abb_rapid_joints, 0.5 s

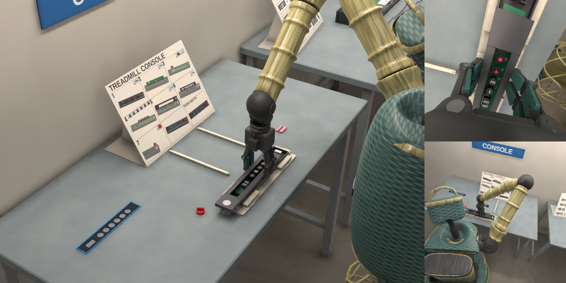R joints 141 27 35 135 -67 -46 -2, 508 -116 56, -1 -2 -100, -98 22 0, 59. Torso joints 568. Base. Camera 136 1309 1171, 29 -77 -57, -94 -35 0
MoveAbsJ [141.4,27.1,35.0,134.7,-66.5,-46.4,-2.5], vmax, fine, tool0;
g_MoveTo 58.7;
Set_torso [568.2];
Set_base [0.0,0.0,0.0];

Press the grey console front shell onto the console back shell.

MoveAbsJ [140.2,27.3,34.4,134.8,-68.2,-44.9,-1.6], vmax, fine, tool0;
g_MoveTo 48.7;
Set_torso [566.0];
